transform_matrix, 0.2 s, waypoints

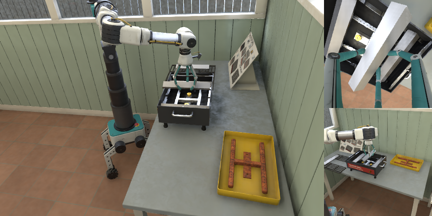R 358 -571 203, 0 1 -100, -49 -87 -1, 67, tips 0 -48 199, 30 19 198, -31 19 199. Base. Camera -67 -1710 908, 19 80 -57, 95 -29 -9
matrix: 0.872 -0.489 0.003 0.358 -0.489 -0.872 0.007 -0.571 -0.001 -0.008 -1.000 0.203; gripper: 0.067; thumb: 0.000 -0.048 0.199; index: 0.030 0.019 0.198; middle: -0.031 0.019 0.199
base: 0.000 0.000 0.000

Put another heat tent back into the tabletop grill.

matrix: 0.872 -0.489 0.003 0.353 -0.489 -0.872 0.003 -0.582 0.001 -0.004 -1.000 0.181; gripper: 0.051; thumb: 0.000 -0.025 0.196; index: 0.025 0.003 0.196; middle: -0.027 0.003 0.197
base: 0.000 0.001 0.000
